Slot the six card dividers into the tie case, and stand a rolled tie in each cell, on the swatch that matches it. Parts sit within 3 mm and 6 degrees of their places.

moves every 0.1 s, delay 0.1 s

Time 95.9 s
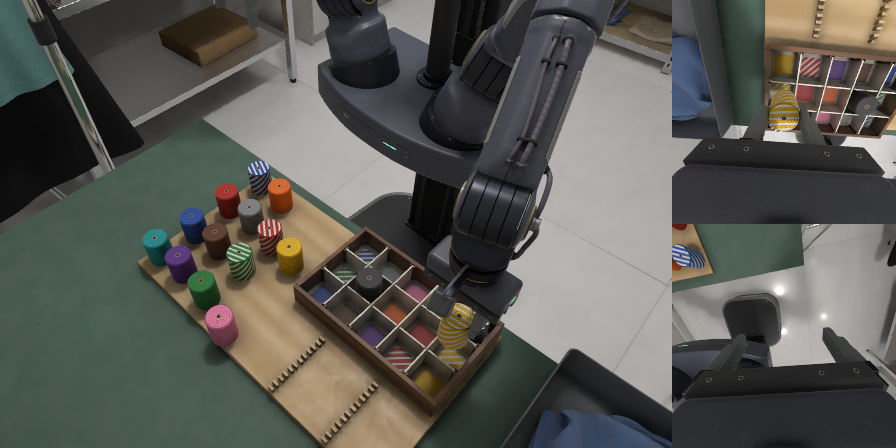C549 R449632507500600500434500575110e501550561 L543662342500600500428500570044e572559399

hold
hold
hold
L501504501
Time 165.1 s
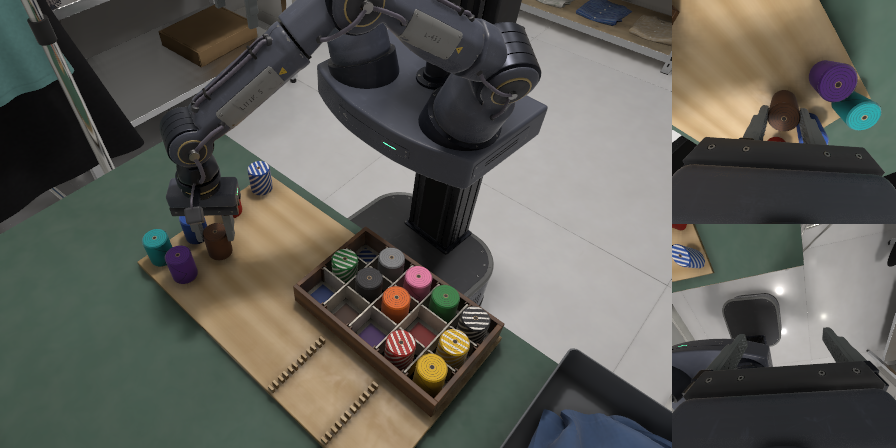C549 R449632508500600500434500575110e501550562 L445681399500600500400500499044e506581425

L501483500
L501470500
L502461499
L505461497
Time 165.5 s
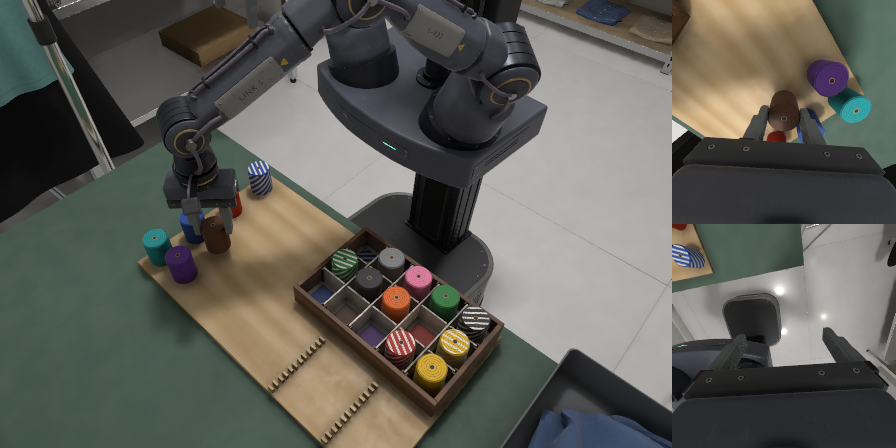C549 R449632508500600500434500575110e501550562 L445672399500600500400500499044e510576426

L512467494
L525477486
L538485478
L546493473
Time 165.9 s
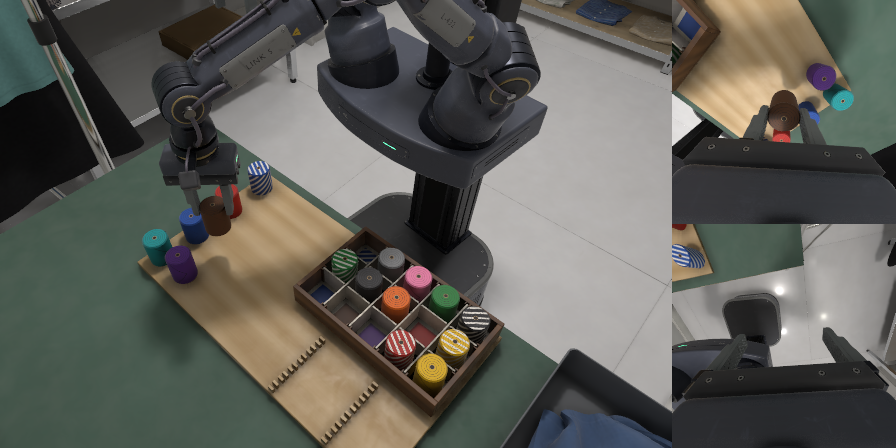C549 R449632508500600500434500575110e501550562 L452659394500600500400500499044e519567424

L548497472
L550499471
L549499471
L548499472
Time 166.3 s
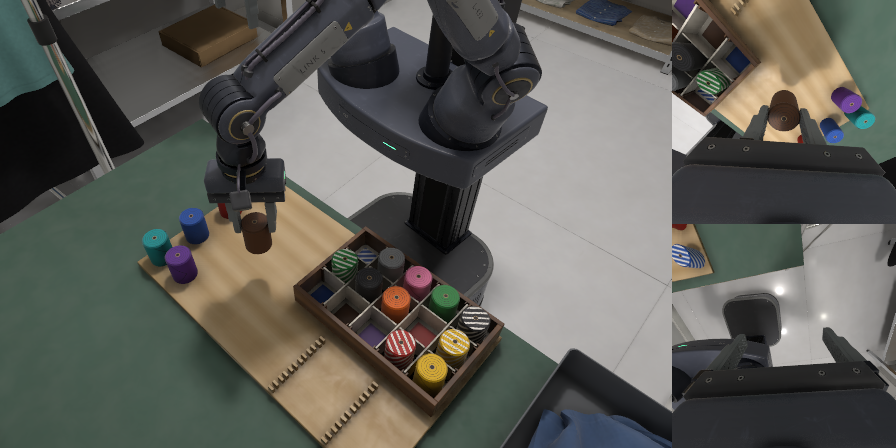C549 R449632507500600500434500575110e501550562 L472658381500600500400500499044e531560418

L549499471
L547500473
L546502473
L538506478
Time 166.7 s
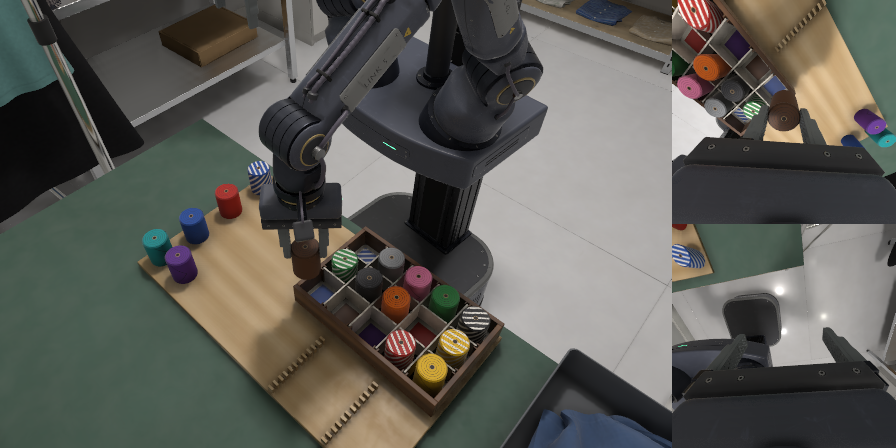C549 R449632507500600500434500575110e501550562 L492659369500600500400500499044e542557412

L531508482
L520509489
L509509495
L503506499
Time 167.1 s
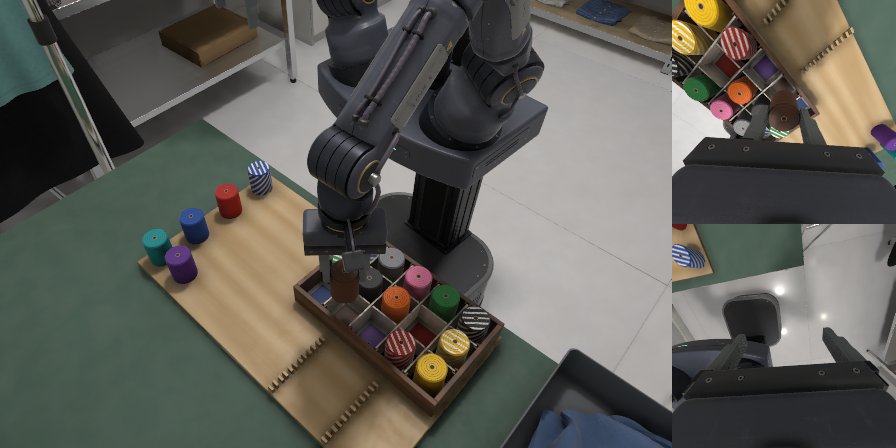C549 R449632507500600500434500575110e501550562 L503662362500600500400500499044e545558409

L501501501
hold
hold
hold
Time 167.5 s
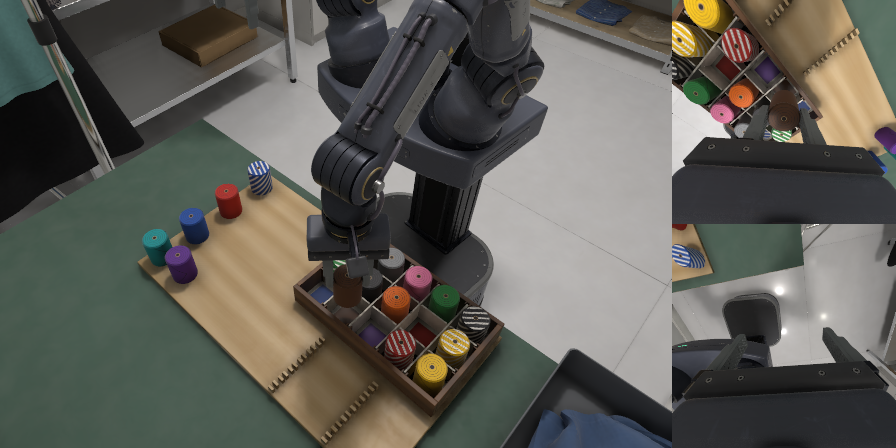C549 R449632507500600500434500575110e501550562 L503663362500600500400500499044e545558409

hold
hold
L499499501
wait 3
L502505500
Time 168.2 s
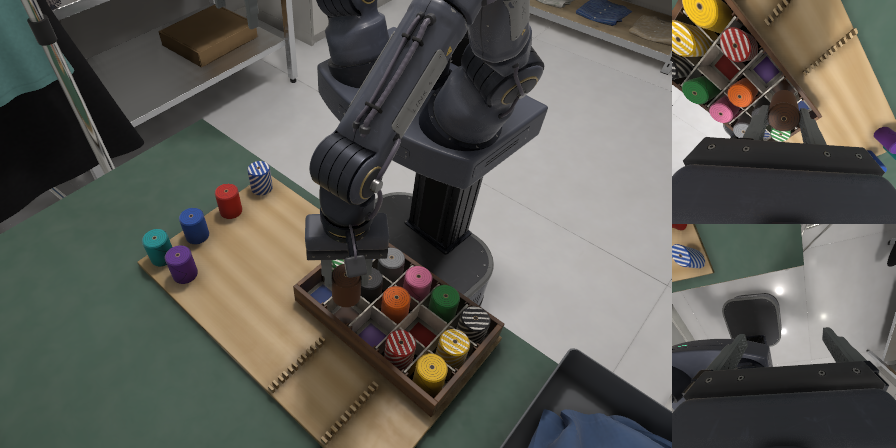C549 R449632507500600500434500575110e501550562 L503663362500600500400500499044e545558409

L502512500
L501521500
L501527500
L501526500
